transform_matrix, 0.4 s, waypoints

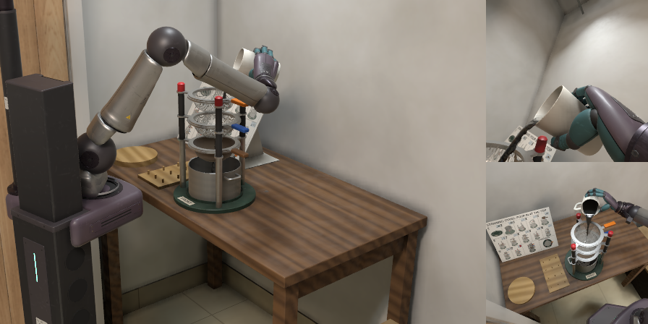R 618 -117 426, 60 72 -33, 45 4 89, 77, tips 17 1 124, 20 93 125, 4 92 125, -13 92 121, -28 91 109. Base. Camera -1103 -1334 937, 75 55 -36, 59 -81 1
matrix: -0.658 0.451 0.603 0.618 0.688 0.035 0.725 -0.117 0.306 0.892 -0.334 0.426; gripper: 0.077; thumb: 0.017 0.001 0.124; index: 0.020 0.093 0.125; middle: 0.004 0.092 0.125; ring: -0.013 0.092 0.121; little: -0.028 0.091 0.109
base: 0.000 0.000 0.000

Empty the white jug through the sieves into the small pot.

matrix: -0.670 0.411 0.618 0.616 0.703 0.083 0.707 -0.117 0.239 0.908 -0.345 0.426; gripper: 0.062; thumb: 0.016 0.024 0.124; index: 0.020 0.080 0.126; middle: 0.004 0.086 0.125; ring: -0.012 0.089 0.121; little: -0.028 0.090 0.109
